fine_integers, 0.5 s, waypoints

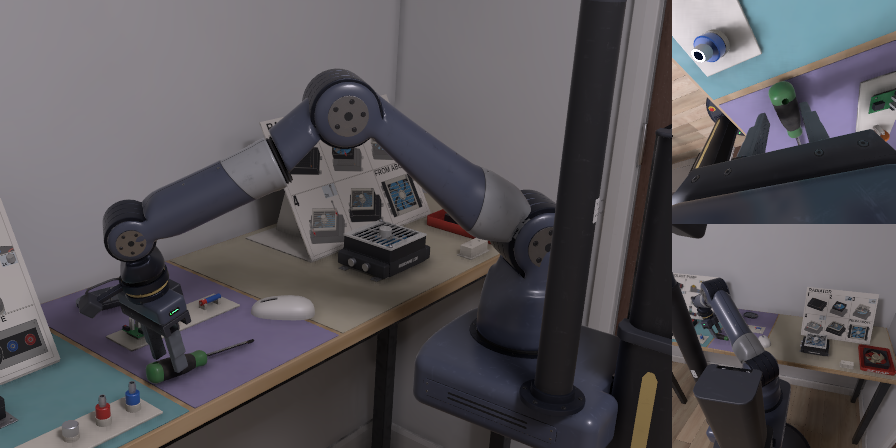R 450 395 39, -3 -26 -97, 99 -12 0, 44. Base. Camera -452 1210 692, 56 -76 -34, -80 -60 3
44975,39476,3924,22149,19567,-2910,4376,0,0,0

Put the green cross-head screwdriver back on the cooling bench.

42163,39999,13338,23500,20786,-171,4376,-6,14,0
